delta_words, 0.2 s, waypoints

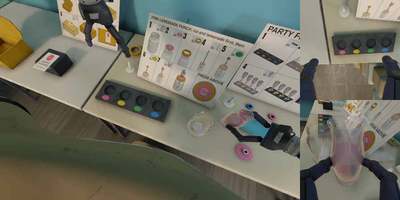R 323 476 168, -67 38 64, 65 -13 75, 49, tips 0 -38 145, 0 28 145. L -145 313 368, 0 100 0, 93 0 -37, 126, tips 0 75 146, 0 -74 147. Base. Camera 582, 0 88 47, 100 0 0

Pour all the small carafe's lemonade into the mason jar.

R right 6 up 20 away 13 tipaway 7 cw 6 tipright 7 close 14t500532491i500457479 L right 0 tipaway 0 B500500500
